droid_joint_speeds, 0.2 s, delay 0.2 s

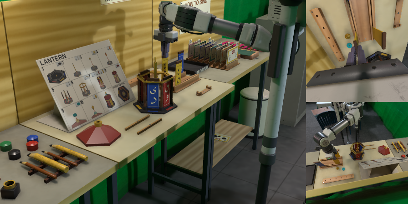R joints -48 103 98 77 -103 -84 -139, 842 109 168, 2 1 -100, -93 -37 -3, 7. Torso joints 675. Base. Camera -686 1158 677, 78 -50 -38, -54 -84 0

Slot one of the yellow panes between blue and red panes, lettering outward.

[-0.18, 0.13, -0.13, -0.18, -0.13, -0.20, 1.23, 1.00, 0.001, 0.000, 0.000, 0.00]
